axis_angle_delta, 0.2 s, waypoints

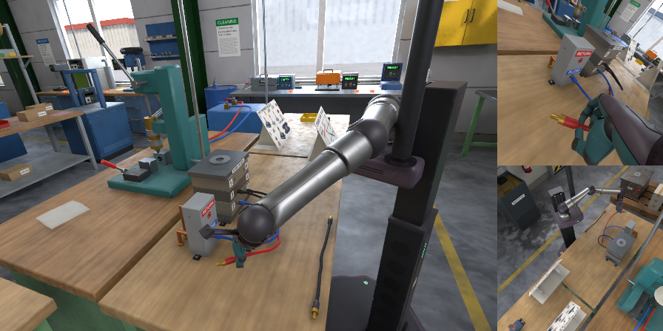R 159 635 124, 7 11 -99, 80 -59 -1, 0, tips 18 34 107, 19 54 108, 7 45 63, -10 42 56, -22 42 51. Base. Camera -277 968 664, 67 -61 -42, -69 -72 -6

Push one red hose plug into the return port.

position: -2.8 -1.6 5.8; rotation: -0.24 0.20 -0.95 10.7; gripper: 0.0; thumb: 0.3 2.3 -1.5; index: 0.5 -2.1 -1.6; middle: 0.0 0.0 0.0; ring: -0.1 0.1 -0.1; little: 0.1 -0.1 0.1
base: 0.0 0.0 0.0
